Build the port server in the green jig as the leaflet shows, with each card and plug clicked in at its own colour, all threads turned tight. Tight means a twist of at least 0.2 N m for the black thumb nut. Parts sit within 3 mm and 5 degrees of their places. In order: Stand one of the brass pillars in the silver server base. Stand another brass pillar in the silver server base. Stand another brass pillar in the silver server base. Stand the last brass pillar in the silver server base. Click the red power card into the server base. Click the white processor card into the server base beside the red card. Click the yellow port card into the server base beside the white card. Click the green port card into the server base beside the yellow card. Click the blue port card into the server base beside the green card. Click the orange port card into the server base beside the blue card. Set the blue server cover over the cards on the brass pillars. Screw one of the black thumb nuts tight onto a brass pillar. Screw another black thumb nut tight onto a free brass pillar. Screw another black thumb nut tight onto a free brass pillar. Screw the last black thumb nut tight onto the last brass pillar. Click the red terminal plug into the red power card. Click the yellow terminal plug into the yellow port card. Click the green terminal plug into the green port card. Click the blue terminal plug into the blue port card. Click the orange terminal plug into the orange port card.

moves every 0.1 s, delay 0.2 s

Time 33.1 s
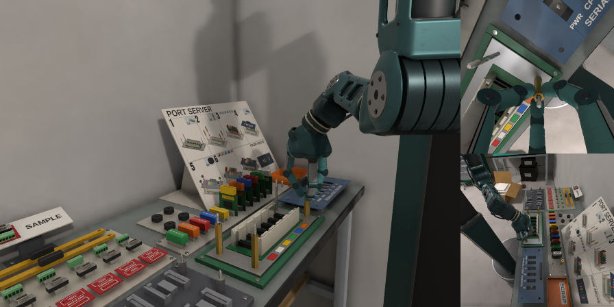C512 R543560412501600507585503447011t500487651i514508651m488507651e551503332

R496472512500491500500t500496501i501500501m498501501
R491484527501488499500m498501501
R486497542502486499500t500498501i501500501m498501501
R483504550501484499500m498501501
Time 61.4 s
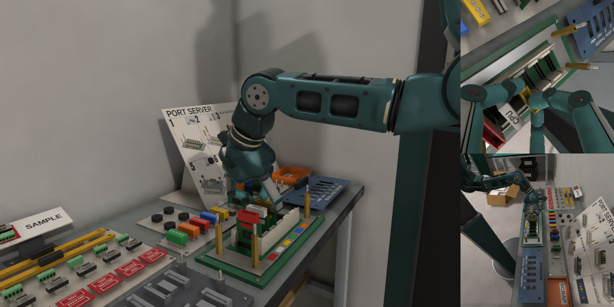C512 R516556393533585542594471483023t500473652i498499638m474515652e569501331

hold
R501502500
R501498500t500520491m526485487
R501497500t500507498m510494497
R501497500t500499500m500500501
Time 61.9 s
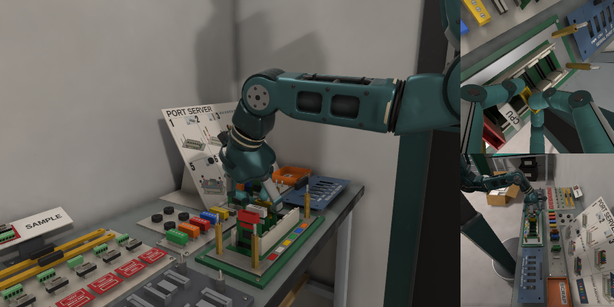C512 R516556393533585542594471484023t500473652i498499638m474515652e569501330

R501497500i501501501m499500500
R500497500t500499499i502501500m499500499
R500496500t500500499i503502501m499501499
R500494500t500496499i509505504m496502499
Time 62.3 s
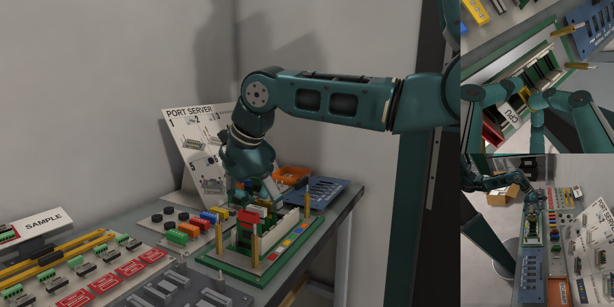C512 R516555393534585542594471483027t500470652i498499639m472516653e569501330

R500488501t500491500i523513510m492504500
R500482504t500496500i521512510m498501500
R501486516t500497501i520512508m498501500
R501494530t500501501i513508505m501500501
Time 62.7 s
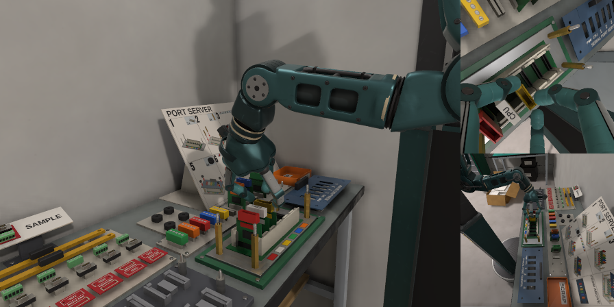C512 R516551393533585542594471483043t500463652i513507646m467519652e569501330

R501500544499500501500m502499500
R502503553i505503501m502499500
R502503556500501501500
R502503555500501502500
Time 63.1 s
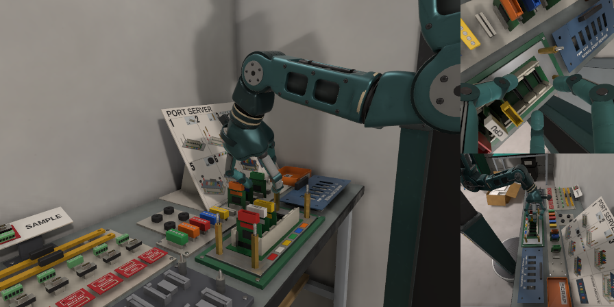C512 R517549408533585541595472484055t500464653i529517652m468519652e558503335

R502503555
R503503555500500501500
R502503554500500501500
R502502550500500502500
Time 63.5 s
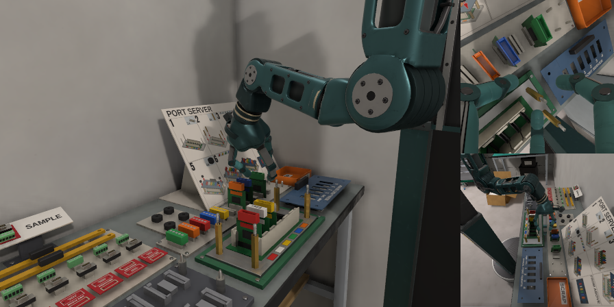C512 R519550432531586540595473483056t500464653i531518652m468518652e547503351

R501501539
R501501527
R501501513
hold
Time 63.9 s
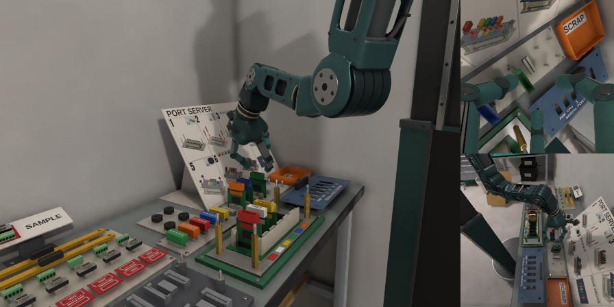C512 R520551452530587539595475483056t500464653i531518652m468518652e543500366

hold
hold
hold
R499507499
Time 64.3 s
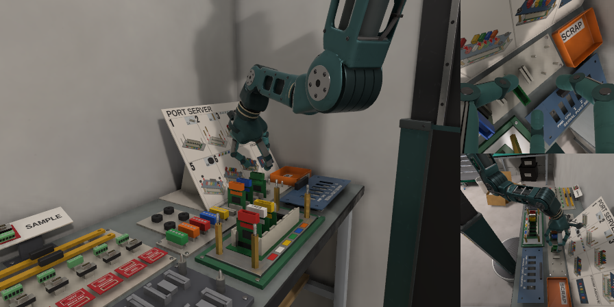C512 R520552454530587540595475483056t500464653i531518652m468518652e543500366

R499513499
R500515499
R500513499t500503500i498499500m502499500
R500508499t500509500i493496500m507496500
